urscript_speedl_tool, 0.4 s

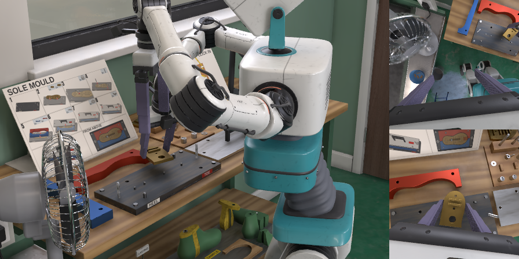R -132 810 1816, -18 94 29, 85 0 53, 70. L -97 528 1372, 0 100 0, 26 0 97, 128. Base. Camera 887, 0 38 93, 100 1 0

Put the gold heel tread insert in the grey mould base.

speedl(in_tool([-0.048, -0.063, -0.014, 0.47, 0.00, -1.28]), a=5) # right
rq_move(136) # right
speedl(in_tool([0.000, 0.000, 0.000, 0.00, 0.00, 0.00]), a=5) # left
rq_move(0) # left
set_base([0.000, 0.000, 0.000])
